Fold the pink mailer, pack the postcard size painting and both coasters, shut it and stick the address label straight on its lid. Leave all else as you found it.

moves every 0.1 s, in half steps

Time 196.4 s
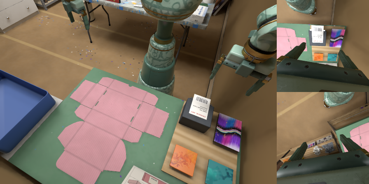C554 R421611443500600500581500441110e413521507 L577601332500600501581500441110e635537374

hold
B502499503
B507495510
B514490518
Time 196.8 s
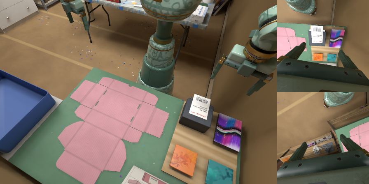C554 R420611440500600499582500443110e411521505 L578601332500600501582501443110e635537374

R496502498 L496500498 B520486526
B524484532
B526483536
B527482537
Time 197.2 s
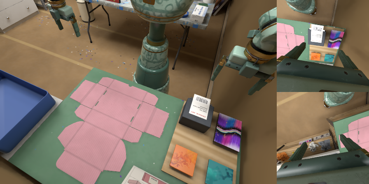C554 R411611424500600500587500451110e398521489 L579601331500600501587500451110e632537379

B525483535
B522485530
B516489522
B510494513
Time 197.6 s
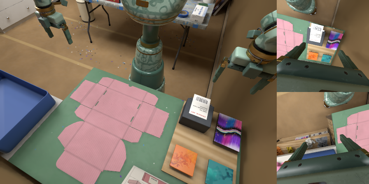C554 R405611410500600500591500458110e386521471 L580601331500600501591500458110e629537384

hold
hold
hold
hold
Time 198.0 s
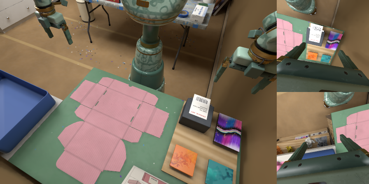C554 R406611409500600500591500458110e385521470 L581601331500600501591501459110e629537384

hold
hold
hold
hold
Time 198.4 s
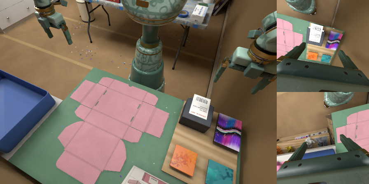C554 R406611409500600500591500458110e385521470 L581601331500600501591500458110e629537384

hold
hold
hold
R506498499498502498500
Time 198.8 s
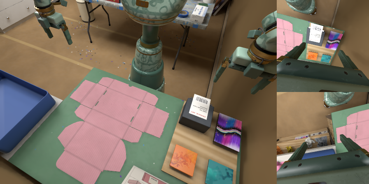C554 R406611409500600499591500458110e385521470 L581601331500600501591500458110e629537384

R515498493497504494500
R525498486495506489500
R536496477493510485500e501502490
R549494470492516479500e501500486
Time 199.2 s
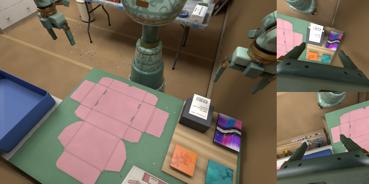C554 R412610405509599495588490453110e385522469 L581601331500600501591500458110e629537384

R560488463490520475500e503504484
R570482456489522471500e503504486
R579476451487528465500e503506486
R587468446488532459500e503508484
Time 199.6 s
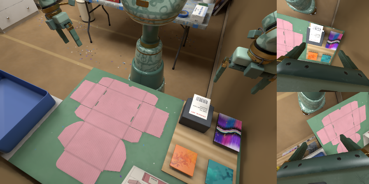C554 R428606396530594484572466439110e386523465 L581601331500600501591501458110e629537384

R592458440488536453500e503506484
R597446432491542445500e506508480
R597434424493548441500e508512477
R591426422496552437500e508512477
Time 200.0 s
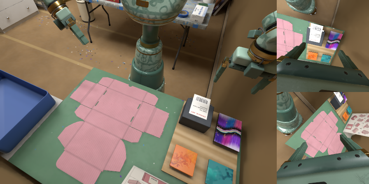C554 R448594381556575465530442424110e387525461 L581601331500600501591500458110e629537384

R584414419500554432500e508512477
R572406416505556426500e510514475
R558402413509560421500e510514475
R542402413516562417500
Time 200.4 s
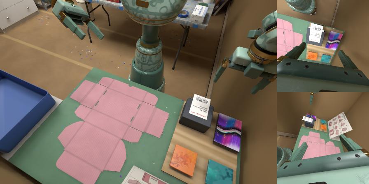C554 R463574363569543441464449422110e389527455 L581601331500600501591500458110e629537384

R524406414522564416500
R508414416526566412500
R493428423530566410500
R480448430534564411500e518522474
